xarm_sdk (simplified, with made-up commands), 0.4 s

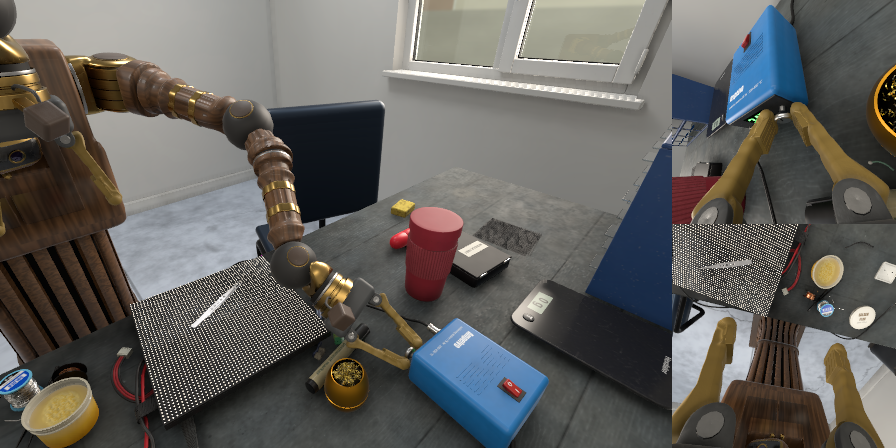R 427 58 254, 0 0 -100, 0 -100 0, 100. L 742 364 33, 82 34 -46, 4 -83 -55, 17. Camera 909 61 445, -63 59 -51, 68 73 1
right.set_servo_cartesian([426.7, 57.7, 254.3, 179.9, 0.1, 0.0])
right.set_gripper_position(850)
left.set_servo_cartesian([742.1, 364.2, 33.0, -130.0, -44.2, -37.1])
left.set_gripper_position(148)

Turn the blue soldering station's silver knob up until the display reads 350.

right.set_servo_cartesian([426.8, 57.6, 254.2, 179.9, 0.0, 0.0])
left.set_servo_cartesian([742.1, 363.4, 31.8, -129.8, -44.1, -37.7])
left.set_gripper_position(234)
